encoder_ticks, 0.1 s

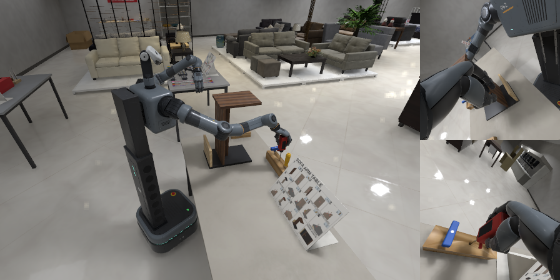R joints 39 54 -34 58 33 -57 56, 690 -561 947, 3 -3 -100, 73 -68 4, 35, tips 8 26 122, 26 74 124, 6 79 124, -15 71 121. L joints 60 55 -28 108 125 -94 -48, 460 83 1199, -6 -10 -99, 47 88 -12, 10, tips 17 -34 123, 25 -60 124, 6 -60 125, -14 -61 120. Torso joints 728. Base. Camera -471 -1195 1799, 53 64 -56, 77 -64 -1
2490,2661,1667,2706,2424,1398,2682,35,8,26,122,26,74,124,6,79,124,-15,71,121,2725,2679,1729,3279,3467,973,1504,10,17,-34,123,25,-60,124,6,-60,125,-14,-61,120,728,0,0,2048

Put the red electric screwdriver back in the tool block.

2492,2654,1663,2692,2423,1406,2680,20,20,68,102,24,47,116,6,59,118,-15,71,121,2728,2675,1726,3274,3465,972,1504,11,17,-34,123,24,-60,125,6,-60,125,-13,-61,120,727,0,0,2048
